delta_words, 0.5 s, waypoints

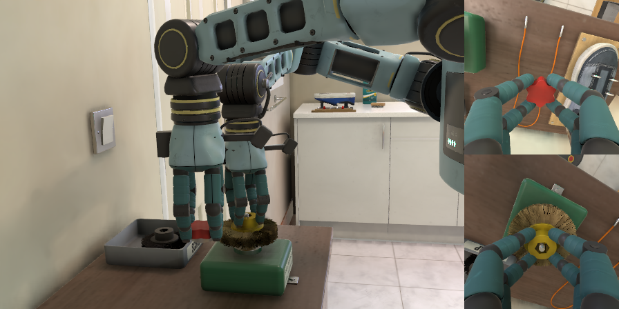R 13 276 832, 0 100 0, 22 0 -98, 15, tips 19 -15 130, 19 16 131, -19 17 131, -19 -15 130. L -47 217 614, 0 100 0, -2 0 -100, 15, tips 19 14 130, 19 -17 130, -19 -15 130, -19 14 131. Base. Camera 394, -1 20 98, 100 4 0

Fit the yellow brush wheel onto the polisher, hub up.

R down 15 away 1 close 15t499510496i501483493m501482492r501514494 L right 0 tipaway 0 close 15t499494498i504512496m504511496r504489497 B500500500
